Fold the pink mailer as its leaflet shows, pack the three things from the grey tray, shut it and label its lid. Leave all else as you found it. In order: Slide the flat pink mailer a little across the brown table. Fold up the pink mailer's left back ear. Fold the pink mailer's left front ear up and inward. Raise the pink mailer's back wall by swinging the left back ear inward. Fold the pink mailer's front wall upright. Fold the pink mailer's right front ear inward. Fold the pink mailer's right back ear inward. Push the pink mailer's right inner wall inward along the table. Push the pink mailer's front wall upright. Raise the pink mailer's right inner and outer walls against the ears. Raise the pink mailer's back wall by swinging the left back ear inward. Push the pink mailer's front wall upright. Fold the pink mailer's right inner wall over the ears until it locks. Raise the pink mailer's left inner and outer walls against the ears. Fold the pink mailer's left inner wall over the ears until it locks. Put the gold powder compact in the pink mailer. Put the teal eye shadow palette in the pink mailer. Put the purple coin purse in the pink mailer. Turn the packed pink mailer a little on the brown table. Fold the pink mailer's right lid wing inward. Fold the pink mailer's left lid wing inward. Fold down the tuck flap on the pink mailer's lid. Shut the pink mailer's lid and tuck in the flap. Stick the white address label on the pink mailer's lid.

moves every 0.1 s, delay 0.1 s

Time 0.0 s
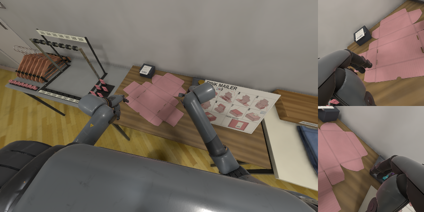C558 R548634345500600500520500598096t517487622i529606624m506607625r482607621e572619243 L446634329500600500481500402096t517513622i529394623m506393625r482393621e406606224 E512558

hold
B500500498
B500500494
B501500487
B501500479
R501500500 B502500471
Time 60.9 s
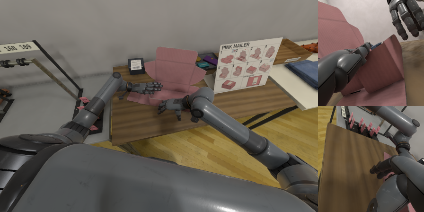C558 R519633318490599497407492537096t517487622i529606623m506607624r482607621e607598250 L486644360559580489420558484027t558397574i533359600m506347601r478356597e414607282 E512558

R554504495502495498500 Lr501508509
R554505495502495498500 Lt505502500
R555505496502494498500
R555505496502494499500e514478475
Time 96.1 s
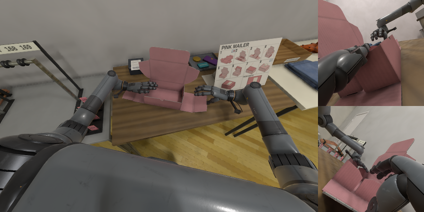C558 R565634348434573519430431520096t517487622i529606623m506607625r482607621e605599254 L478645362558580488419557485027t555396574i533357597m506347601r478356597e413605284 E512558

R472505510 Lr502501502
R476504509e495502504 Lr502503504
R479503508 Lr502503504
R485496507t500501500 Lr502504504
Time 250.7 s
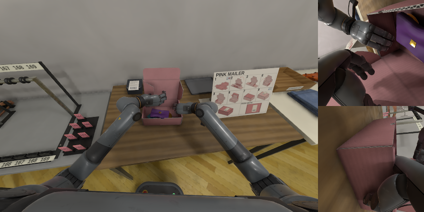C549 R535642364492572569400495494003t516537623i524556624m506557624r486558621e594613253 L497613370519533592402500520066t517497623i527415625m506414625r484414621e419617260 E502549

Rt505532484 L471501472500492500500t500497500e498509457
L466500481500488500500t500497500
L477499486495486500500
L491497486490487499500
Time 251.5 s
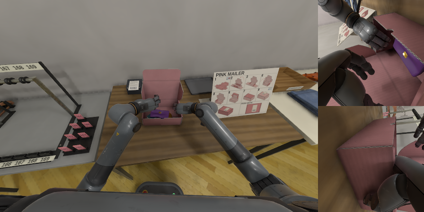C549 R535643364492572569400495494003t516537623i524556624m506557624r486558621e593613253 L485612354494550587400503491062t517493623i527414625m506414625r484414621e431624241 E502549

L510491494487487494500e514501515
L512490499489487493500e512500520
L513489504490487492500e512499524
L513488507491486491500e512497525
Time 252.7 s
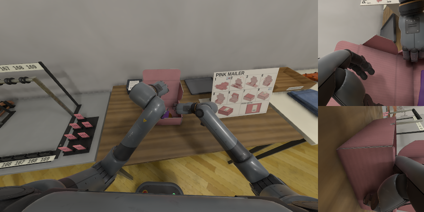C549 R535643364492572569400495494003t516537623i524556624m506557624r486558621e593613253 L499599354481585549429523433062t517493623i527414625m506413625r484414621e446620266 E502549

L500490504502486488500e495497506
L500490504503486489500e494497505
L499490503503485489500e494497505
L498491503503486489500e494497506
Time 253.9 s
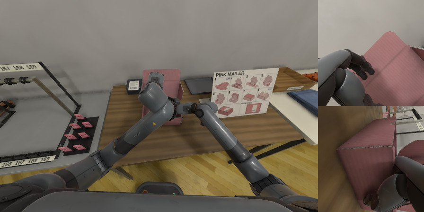C549 R535643364492572569400495494003t516537623i524556624m506557624r486558621e593613253 L498587357494586551491550414062t517493623i527414625m506413625r484414621e442616274 E502549

L497494509505495499500e491493512
L494487518509490498500e489489518
L492483522511489497500e496490515
L493484522511489497500e502493510
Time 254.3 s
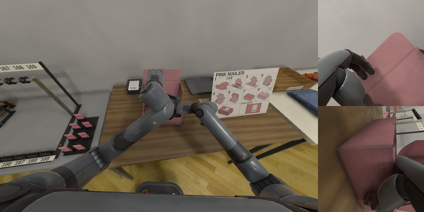C549 R535643364492572569400495494003t516537623i524556624m506557624r486558621e593613253 L497584360491582556497556417062t517493623i527414625m506413625r484414621e439614278 E502549

L493484521512489497500e504494510
Rt507532484 L494485523512490498500e504493511
L495490532511492499500e502491514
L496498538509495499500e499490513
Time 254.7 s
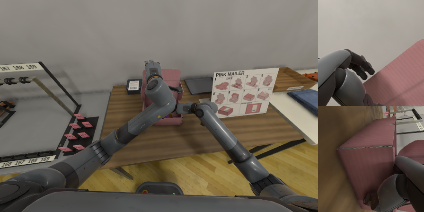C549 R535643364492572569400495494003t516537623i524556624m506557624r486558621e593613253 L493576369484572567512569429062t517493623i527414625m506413625r484414621e440611283 E502549

L497518525509498501500e495502496
L500534506511500503500
L502530495514500504500
L502514493517500504500
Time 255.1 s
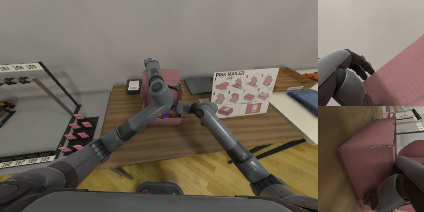C549 R535643364492572569400495494003t516537623i524556624m506557624r486558621e593613253 L492582379480562576515579440062t517492623i527414625m506413625r484414621e438611282 E502549

L502507494517501504500
L501506494517501504500
L502506494517501504500
L502507495517500505500
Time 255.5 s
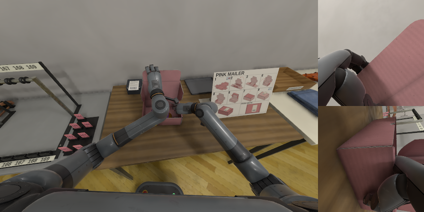C549 R535643364492572569400495494003t516537623i524556624m506557624r486558621e593613253 L493585376477539589510592462062t517492623i527414625m506413625r484414621e431612279 E502549

L502509496517500505500t500500501
L502512496517500505500
L503516493515501504500t500501501
L503522489513501504500i500504501
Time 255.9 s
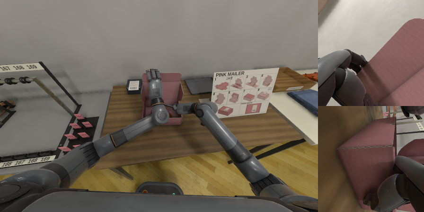C549 R535643365493572569400495494003t516537623i524556624m506557624r486558621e594613254 L493586374475513596503599487063t517492624i527411624m506413625r484412621e428611280 E502549

L504532482505500503500i499507501r500503501
L504541477497499501500i499511502r500505501
L504532481490499498500i499511501
L503520488484499497500i499509501
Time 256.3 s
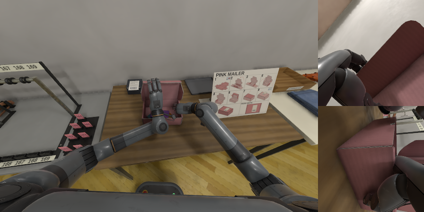C549 R535643365492572569400495494003t516537623i524556624m506557624r486558621e594613253 L494596365476503597501600497065t517493624i527411625m506413625r484412621e427613276 E502549

L502513494481499496500i499506500r500504500
L501510497481499496500m500502500
L501508500481500496500r500500499e504506490
L501508502481500496500i499507500r500498500e506505492
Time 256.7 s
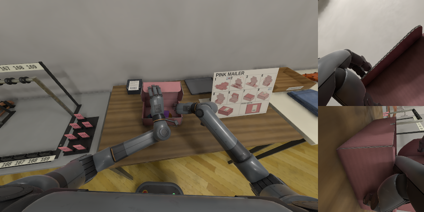C549 R535643365492572569400495494003t516537623i524556624m506557624r486558621e593613254 L495603361476527593507596474064t517493624i527413625m506413625r484416621e428617269 E502549

L501509506481499496500e510505493
Rt505525489i499487494m500493497r500497499 L501509511481499496500i499508500e513505496
R501507500t501509497i500495498m500498499r500499500 L500508518480499496500i499508499e515503501
R501506500t500499500i500501500m500501500r500501500 L499505520480499496500i499509499
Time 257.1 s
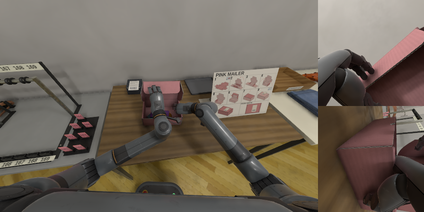C549 R535643365492572569400495494003t516537623i524556624m506557624r486558621e593613254 L496606362479551584513586451064t517493624i527412625m506414625r484414621e431619267 E502549

R501505500t500499500i500501500m500501500r500501500 L500491502483500496500
R501504500 L501477481486500497500i500502500
R501500498r500501500 L500466479489502498500t500499500i500497501e504497507
R501494494t500498500i500503500m500503500r500503500 L497464488491504499500t500500499m500501500r500501500e497492517
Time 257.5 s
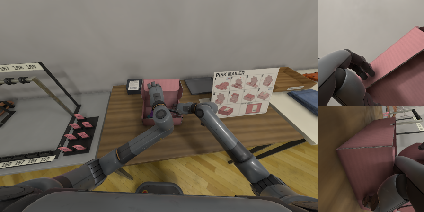C549 R535642364492572569400495494008t516534623i524558624m506559624r486559621e594613253 L496602361482570569517571432060t517493624i527419624m506414625r484414621e438620266 E502549

R502479486502501500500t501491500i501510500m500509500r499509500 L491470494491509499500t500501500i500502500r500504500e492494511
R503464477501503500500t501496500i501505500m500503500r500502500 L487479494491512499500t500496500m500502500r500502500e488498501
R503457473499505502500t501493500i501507500m500506500r499506500 L485481493491514499500t500493500i500505499m500503499
R504458476495506504500t500498500i500502500m500502500r500502500 L484483494491515499500t500499500i500499500m500501500r500501500
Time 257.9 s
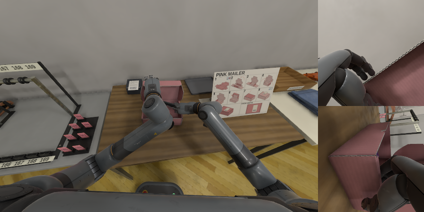C550 R535634358494572570400495496020t517529623i525565624m506565624r486565621e596613247 L493590356492579561510561421060t517493624i527419625m506415625r484416621e434618269 E502549

R505467486491506506500t500496500i500504500m500505500r500505500e502499498 L482489499492515500500t500496500i500501500m500502500
R505475494488507509500t500498500i500502500m500503500 L479494504492515501500t500499500i500498501r500502500
R505479497487508510500t500497500i500503500m500504500r500504500 L477497507492515501500t500496500i500502500m500501500
R506480498487508510500r500502500 L475498507492515501500t500499500i500500501m500502500r500502500
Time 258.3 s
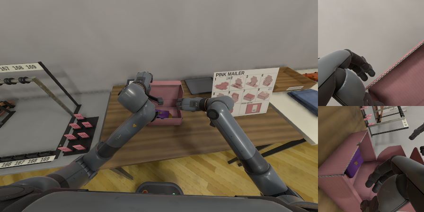C550 R537619351493579561401486507026t517525623i525568624m506568625r485569621e597612245 L485585355504586551490551414053t517488624i527420625m506417625r484417621e427616269 E502549

R507481498487507510500t500497500i500503500m500503500r500502500 L475498507492515502500t500498500i500502500m500501500
R507482498487507510500t500497500r500502500 L478499509493515502500t500494499i500504499m500503499r500502500
R507482499487508510500i500502500m500502500r500502500 L483504520494514501500t500500499i500501500m500501500
R507482499487508510500t500497500i500502500m500502500r500503500 L487509532496512500500t500495500i500503500m500502500r500502500
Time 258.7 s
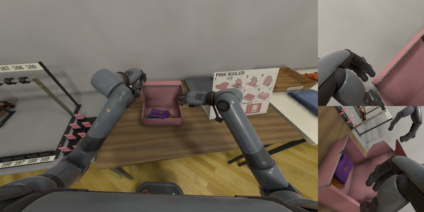C550 R540611349487588546406474521032t517523623i526571624m506572625r485571621e597611249 L476585358512591539469541414049t517486624i526421625m506419624r484419621e419613270 E502549

R507483499486507510500t500498500r500502500 L493511537498508500500t500502500i500499500
R507483499487507511500t500498500i500502500m500502500r500502500 L498511534499505500500
R507482501488509510500 L501507521t500502500m500501500
R506480505489511509500t500498500i500502500m500502500r500502500
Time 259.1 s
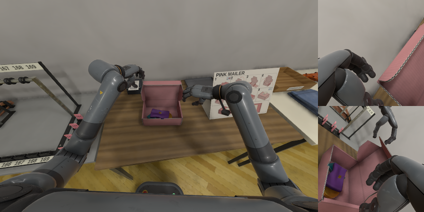C550 R543604348477592531414466538037t517520623i526573624m506574625r485574621e597611252 L472589372517593533457537417046t517484623i526422625m506421624r485421621e417608276 E502549

R503478512491513507500
R500477520494515505500t500498500i500502500m500502500r500502500
R497477528497517503500t500498500e492496524
R494479532500518501500t500498500i500502500m500502500r500502500e489495526 L500501501
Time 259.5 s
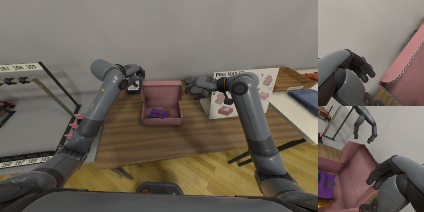C549 R544595353472593523427463558040t517518623i526575624m506576625r485576621e596609259 L472589374517593533457537417047t517485623i526422625m506421624r485421621e418608277 E502549

R490484536501518499500e488494528 L500501500500501500500
R486490538501516499500t500498500i500502500m500502500r500502500e485493528
R482502536501512500500 L499500500
R481510532501508500500
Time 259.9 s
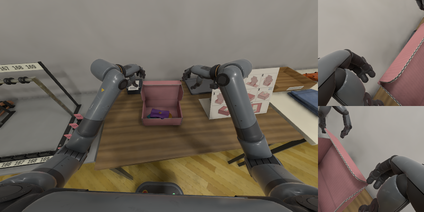C550 R540588368478593529444464575044t517517623i526577624m506578625r485578621e591606271 L473589374517593533457537418047t517485623i526422625m506421624r485421621e418608277 E502549

R488510519501504499500 L500500500
hold
hold
R500500499
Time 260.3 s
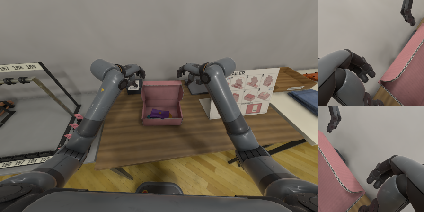C550 R535591377480593531450464578046t517516623i526578624m506578625r485578621e587605276 L472590374517593533457537418047t517485623i526422625m506421624r485421621e418608277 E502549

hold
hold
R500500499
hold
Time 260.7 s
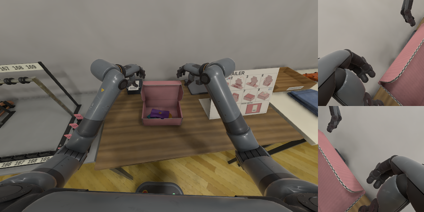C550 R535591377480593531450463578046t517516623i526578624m506578625r485578621e586605276 L472589374517593533457537418047t517485623i526422625m506421624r485421621e418608277 E502549

hold
hold
L499500500
hold
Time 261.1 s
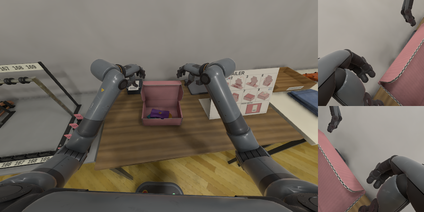C550 R535591376480593531450463578046t517516623i526578624m506578625r485578621e586606276 L472589374517593533457537418047t517485623i526422625m506421624r485421621e418608277 E502549

R499507499500501500500 L502508500
R496521497500502501500 L508522500500501499500
R491526494500502501500 L514526498500502499500
R484517491 L518516494
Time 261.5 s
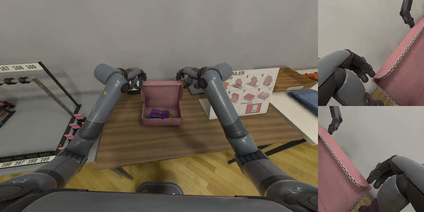C550 R534596376480593531452463579046t517516623i526578624m506578625r485578621e586607274 L474595374518593532456537418047t517485623i526422625m506421624r485421621e418610275 E502549

R483509486 L517509488
R489508481 L512508482
R495511478 L506511479
R498513477 L503514477
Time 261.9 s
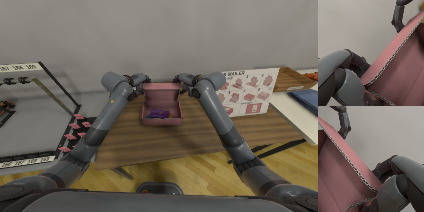C550 R529601369480593532452463579046t516515623i526578624m506578625r485578621e584612268 L480600368518593533456537419047t516485623i526422625m506421624r485421621e420613271 E502549

R499516478 L501516478
R500519480t501500501 L500518480
R501521482 L499521482
R503522484 L498522484
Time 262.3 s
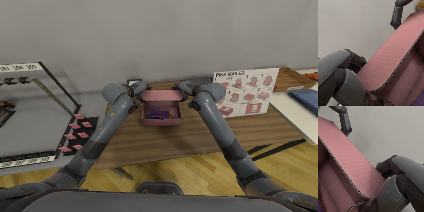C550 R528608360480593532452462579047t516515624i527580624m506578625r485578621e585616258 L481607359518593533456538419048t516485623i526421624m506421624r485421621e419617261 E502549

R507522487t501500500 L495523487
R511522490 L490522489t501499500i500502500
R511517493i500497501 L488507490500498500500t500497500i500502500r500505500
R506508497 L489480488500494500500t500493500i500504500m500502500
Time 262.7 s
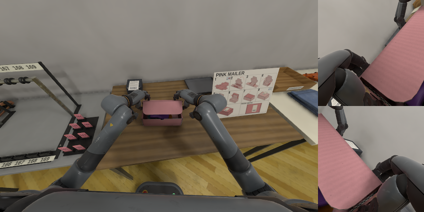C550 R532617355480593532452463579048t517515624i527580625m506578625r485578621e587618248 L478616354518593533456537418048t517485623i527420625m506421624r485421621e417619250 E502549

Ri500496500 L495462485501490500500t500493500i500504500r500501499
Ri499495500 L502461485501487500500t500501500i500501500m500501500
Ri499494500 L514472487502486500500
Ri499494500 L527488490503485500500t500504500r500499500
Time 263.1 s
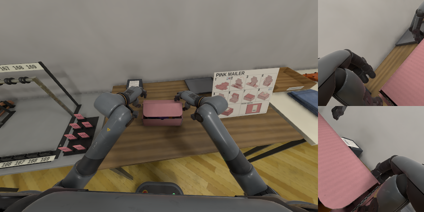C550 R533618355480593532452462579048t517515624i527581625m506578625r485578621e588618246 L476602348513592537470539413041t517480624i526424625m506423624r485423621e420620250 E502549

Ri499494499 L536499491504484500500t500501500m500501500
Ri499494499 L540502492505484500500i500501500r500501500
L539502492505485500500t500498500e527503510
Rt499501500 L536501492505486499500t500493499i500503500m500501500e515498520
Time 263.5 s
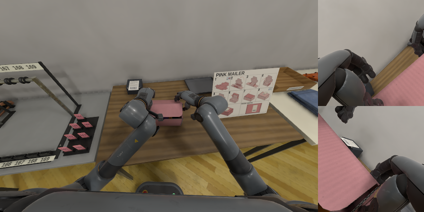C550 R533618355480593532452462579048t517514624i526579625m506578625r485578621e587618246 L491601344504590544491544411043t517483624i526423625m506424624r485423621e433623252 E502549

Ri500495499 L526501494504489499500t500499500i500501500e507496521
Lt500501500
R500501500 L502500500i500499500
hold
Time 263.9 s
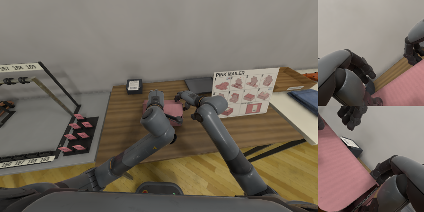C550 R533618355480593532452462579046t516515624i526577624m506578625r485578621e587618246 L499601343499588548503548413040t517481623i526425625m506425624r485424621e437622259 E502549

Rt501500500
hold
Ri500497500 L501507500501501500500
L501517499503501501500
R505497500 L501524500504502501500
